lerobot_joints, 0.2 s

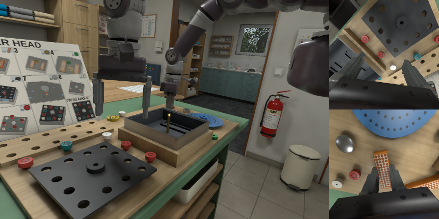R joints -9 69 12 64 0 35 -20, 555 -109 34, 1 0 -100, -48 88 0, 29. L joints 10 34 27 96 1 23 -61, 438 255 127, 0 -1 -100, 76 65 0, 94. Torso joints 848. Base. Camera 121 534 262, 56 -78 -28, -80 -60 9
{"right_j1.pos": -9.2, "right_j2.pos": 69.2, "right_j3.pos": 11.6, "right_j4.pos": 63.7, "right_j5.pos": -0.1, "right_j6.pos": 34.9, "right_j7.pos": -19.5, "right_grip.pos": 31, "left_j1.pos": 10.2, "left_j2.pos": 34.2, "left_j3.pos": 27.1, "left_j4.pos": 96.0, "left_j5.pos": 0.8, "left_j6.pos": 22.6, "left_j7.pos": -60.6, "left_grip.pos": 100, "t1.pos": 847.7, "forward.pos": 0.0, "left.pos": 0.0, "turn_left.pos": 0.0}

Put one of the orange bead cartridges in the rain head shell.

{"right_j1.pos": -10.1, "right_j2.pos": 63.7, "right_j3.pos": 12.4, "right_j4.pos": 68.0, "right_j5.pos": -0.1, "right_j6.pos": 35.3, "right_j7.pos": -17.1, "right_grip.pos": 19, "left_j1.pos": 10.2, "left_j2.pos": 34.1, "left_j3.pos": 27.2, "left_j4.pos": 96.1, "left_j5.pos": 0.8, "left_j6.pos": 22.5, "left_j7.pos": -60.7, "left_grip.pos": 100, "t1.pos": 847.8, "forward.pos": 0.1, "left.pos": 0.0, "turn_left.pos": 0.0}
